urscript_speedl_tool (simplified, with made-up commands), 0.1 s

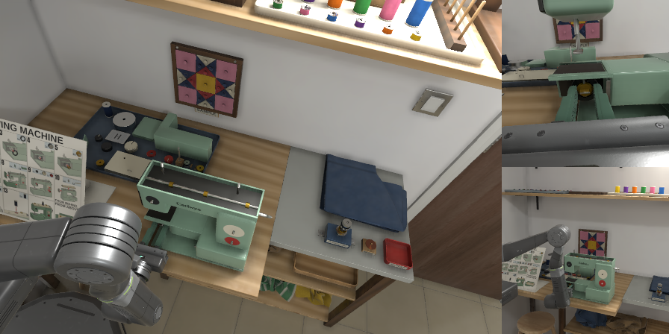R -167 836 438, 23 0 97, 97 -3 -23, 23. Base. Camera 892, 9 77 63, 99 -12 0

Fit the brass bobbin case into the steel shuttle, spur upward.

speedl(in_tool([0.000, 0.000, 0.000, 0.00, 0.00, 0.00]), a=5)
rq_move(191)
set_base([0.000, 0.000, 0.00])
